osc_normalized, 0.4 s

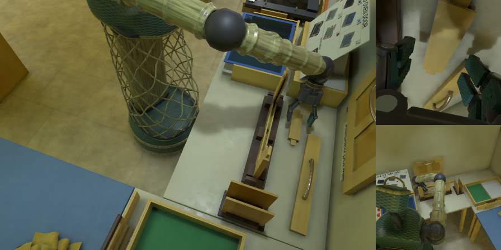R 853 78 61, 20 -40 -89, 90 44 0, 75. Camera 952 -695 1003, -37 38 -85, 71 70 0

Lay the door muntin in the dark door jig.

[0.027, -0.056, -0.162, 0.003, -0.002, -0.006, -0.33]
